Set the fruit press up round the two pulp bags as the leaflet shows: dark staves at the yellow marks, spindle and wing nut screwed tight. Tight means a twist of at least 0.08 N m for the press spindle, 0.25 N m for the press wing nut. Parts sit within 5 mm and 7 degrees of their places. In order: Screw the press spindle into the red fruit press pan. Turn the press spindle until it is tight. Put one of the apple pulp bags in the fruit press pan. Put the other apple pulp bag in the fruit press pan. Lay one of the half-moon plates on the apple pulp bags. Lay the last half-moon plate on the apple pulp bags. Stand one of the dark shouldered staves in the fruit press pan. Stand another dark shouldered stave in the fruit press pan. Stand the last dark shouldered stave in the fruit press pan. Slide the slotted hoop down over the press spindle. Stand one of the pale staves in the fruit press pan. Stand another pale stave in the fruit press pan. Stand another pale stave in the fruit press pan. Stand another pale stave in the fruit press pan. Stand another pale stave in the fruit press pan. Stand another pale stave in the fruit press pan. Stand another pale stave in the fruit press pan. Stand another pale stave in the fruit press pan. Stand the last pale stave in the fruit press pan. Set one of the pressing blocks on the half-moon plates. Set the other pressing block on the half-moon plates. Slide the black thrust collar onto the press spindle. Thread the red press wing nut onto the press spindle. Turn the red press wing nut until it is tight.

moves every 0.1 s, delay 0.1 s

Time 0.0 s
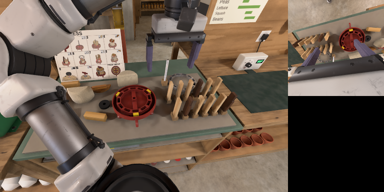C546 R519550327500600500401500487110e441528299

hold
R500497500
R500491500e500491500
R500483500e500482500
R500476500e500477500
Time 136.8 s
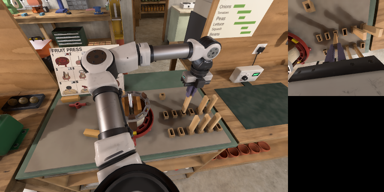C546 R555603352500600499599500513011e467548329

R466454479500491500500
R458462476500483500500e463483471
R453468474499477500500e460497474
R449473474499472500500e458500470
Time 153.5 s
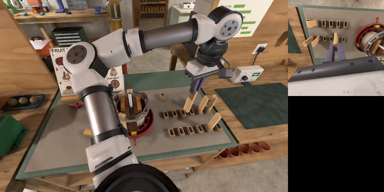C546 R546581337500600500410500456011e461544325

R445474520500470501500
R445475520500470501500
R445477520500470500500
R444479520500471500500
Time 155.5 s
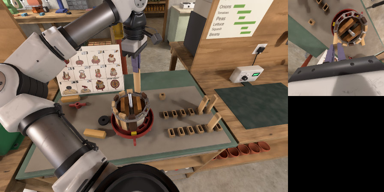C546 R493572357500600500461500408011e430544299

R500516500
R499527500
R499538500
R499544501
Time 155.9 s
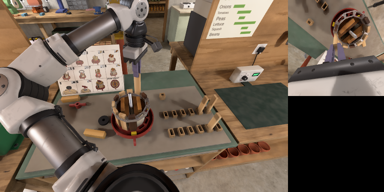C546 R493580356499600500461500408011e429548299

R500543501
R500535500
R500525500
R500517500
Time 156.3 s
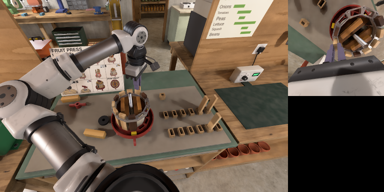C546 R493595356499600499461499408011e426556300

R500513500
R500508500
R500503500
hold
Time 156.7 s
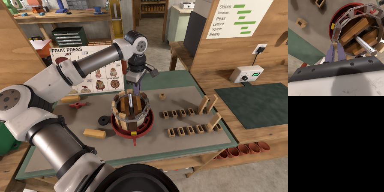C546 R493602356500600500461500408011e425559300

hold
R500501500500500500510
R500501500500500500509
hold
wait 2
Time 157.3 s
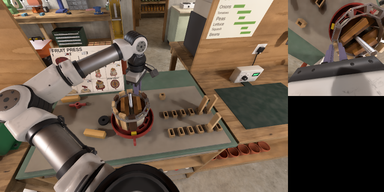C546 R493603356500600500461500408021e425559299

hold
R500493500
R500482500
R507476500
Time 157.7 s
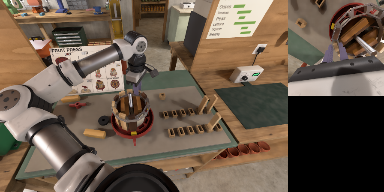C546 R493602356500600500461500408020e425559299

R518479500
R533486500500505500508
R548492501500512500500
R558497501500520500500
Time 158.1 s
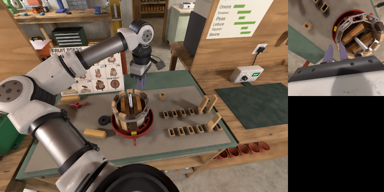C546 R498594356500600500461500408020e429554304

R562500500500526500500
R562502500500530500500
R562504501500531500500
R562505500500532500500
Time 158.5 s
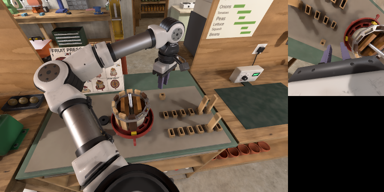C546 R525593356499600500430499428028e445552318

R562505500500532499500
R561506501500530499500
R561508501500527499500
R561512501500521500500
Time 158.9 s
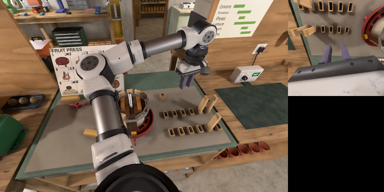C546 R548595356499600499408499462028e466554330

R560515500500512500500
R551520500501505499500
R537526501501501499500
R521529501
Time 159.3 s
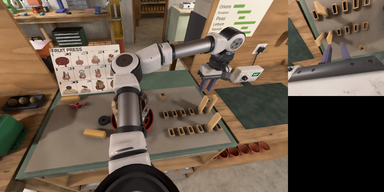C546 R575602356499600499401499487028e488557336

R508528501
R501523501
R500516500
R500509500500500500472
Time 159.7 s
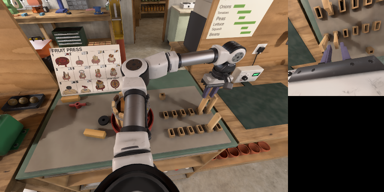C546 R581612356499600499401499487028e493562338

hold
hold
hold
hold
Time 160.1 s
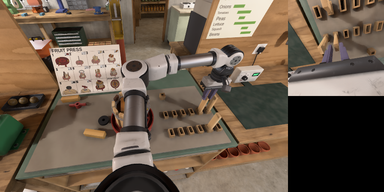C546 R581615356499600499401499487015e492564338

hold
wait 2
R500485500
R499470499
R492458496
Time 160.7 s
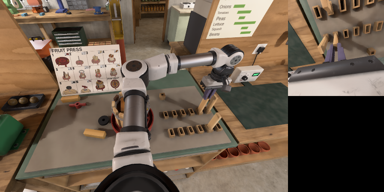C546 R581613356499600499401499487011e492563338

R483455492500498500500
R471458488500491500500
R463464485500483500500
R460472485500474500500
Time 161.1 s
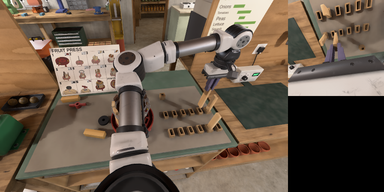C546 R574596353500600500402500482011e487553335

R461478485499468500500
R464483486499465500500
R466486486499464500500
R466487486500463500500
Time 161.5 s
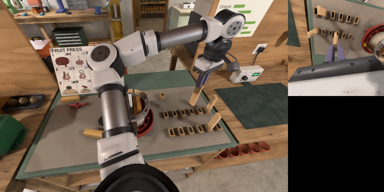C546 R560586348500600500414500449011e471546329

R466488487500464500500
R466489487499464500500
R467489487499464500500
R466489487499464500500e472496480
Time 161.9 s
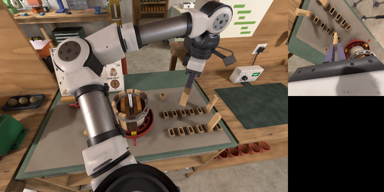C546 R544580342500600500458500409011e457539320

R466488486500465500500e472499479
R466489487500465500500e472494474
R466489487500464501500e474489469
R464489486499464500500e473499473
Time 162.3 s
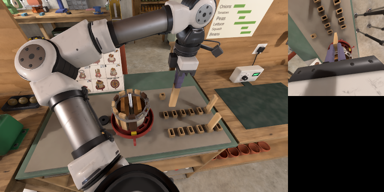C546 R529575337501600500508500400011e445537310

R461489485499466500500e471503471
R456489483499472500500e469502464
R453490481500480501500
R456493482500490501500e472504459
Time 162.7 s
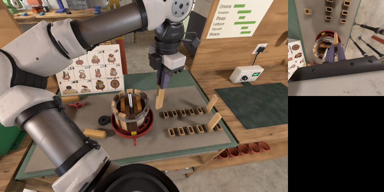C546 R513571330501600500553499415011e433536297

R463499485e477506465
R476506491e485507478
R489509497
R497507500
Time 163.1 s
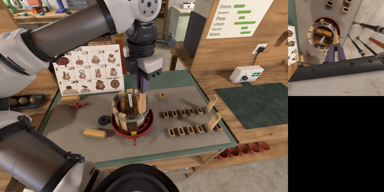C546 R498570324500600500561500421011e423539283

hold
hold
hold
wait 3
R500503500
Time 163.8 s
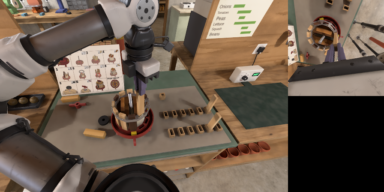C546 R497571324500600500560500420011e422540282

R500507500500500499500
R500511500
R499516500
R499527500
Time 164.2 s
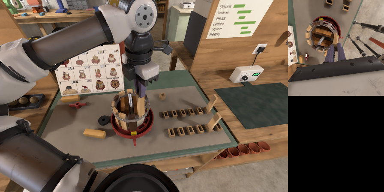C546 R497574324501600500560499420011e421541282

R500538501
R500544501
R500543501500499500500
R500534500
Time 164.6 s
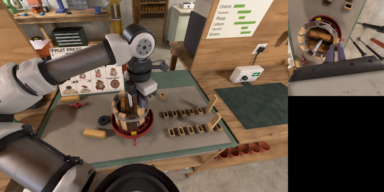C546 R497591324501600500560499420011e419548282

R500525500
R499518500
R499514500
hold
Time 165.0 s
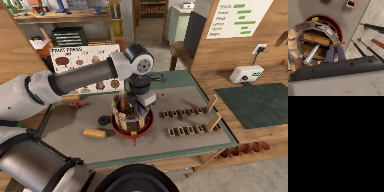C546 R497601324501600500561499421011e417553283

R500502500
hold
hold
R500500500
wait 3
R500500500500500500510
R500500500500500500509
hold
hold
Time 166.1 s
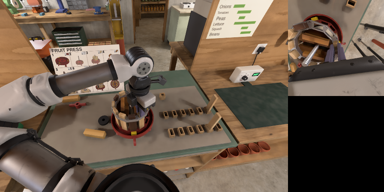C546 R497602324501600500561499421011e417553283

hold
hold
R500498500
R500494501
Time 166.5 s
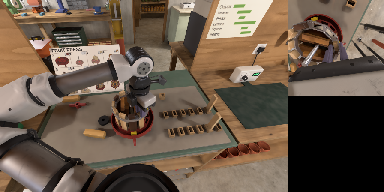C546 R497602324501600500561499421020e417553283

R505487501
R516478501
R532475501500495500508
R552482503500486500500e535469539
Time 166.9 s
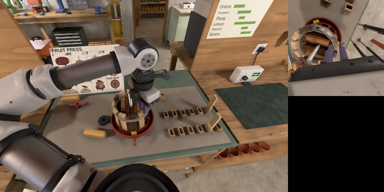C546 R501595325501600500562499421020e419550285

R566492504500477500500e545484557
R571500505500470500500e552497564
R572504505500465500500e557502561
R572506504500463499500e562504554
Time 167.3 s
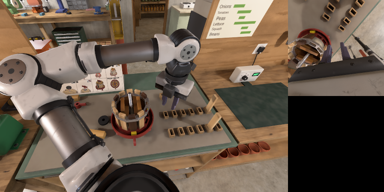C546 R528592326500600499585500448028e437542306

R572507504500463499500e565509548
R572508505500464499500e568508540
R572510505500469499500e570510533
R571515504501478499500e569510525
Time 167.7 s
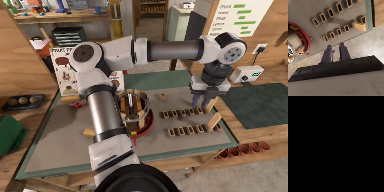C546 R558595328500600499600500497028e464544326

R564521504501487500500
R550528504
R533532503
R515532502
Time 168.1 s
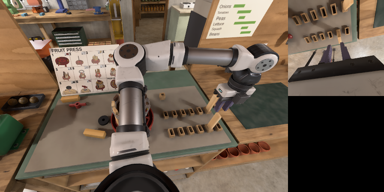C546 R582605329499600499599501513028e490548334

R504526502
R499518501500500499500
R499511500500500499472
hold
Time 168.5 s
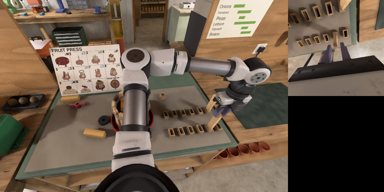C546 R584614329500600499599500513028e494552335

hold
hold
hold
hold
